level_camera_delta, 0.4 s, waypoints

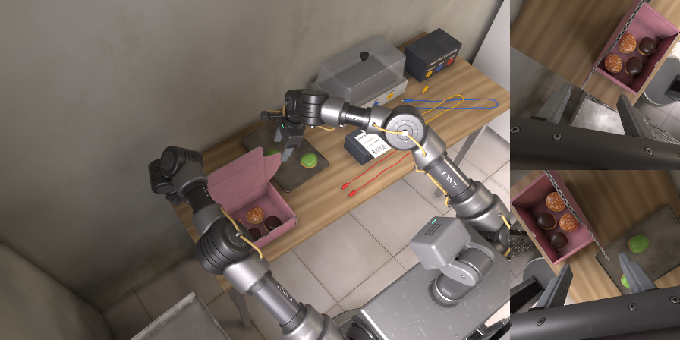R 22 1097 789, -27 96 -6, -22 0 97, 69. L -247 1097 614, 17 96 22, 80 0 -60, 68. Base. Camera 1362, -5 84 54, 100 6 0

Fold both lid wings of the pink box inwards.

R487551493501511500480 L513552510500489501480 B500500500
